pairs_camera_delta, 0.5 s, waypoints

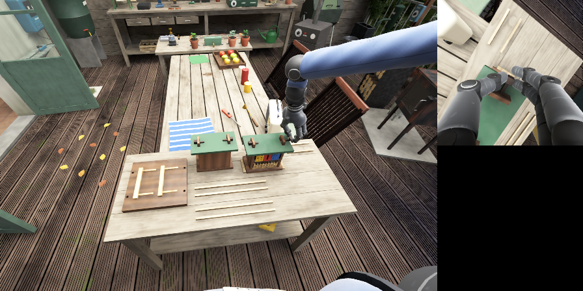R 363 -47 943, 23 63 74, 58 52 -62, 7, tips 0 -16 177, 15 12 177, -15 15 178. Base. Camera 863, 0 -68 -73

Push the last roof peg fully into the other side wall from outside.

position x=-6 y=+2 z=+1 rotation rx=-0.5 ry=-2.8 rz=+2.6 grip=-7 thumb thumb_x=+0 thumb_y=+9 thumb_z=-3 index index_x=+0 index_y=-5 index_z=-2 middle middle_x=+0 middle_y=-10 middle_z=-4 | base forward=+0 left=+0 turn_left=+0.0
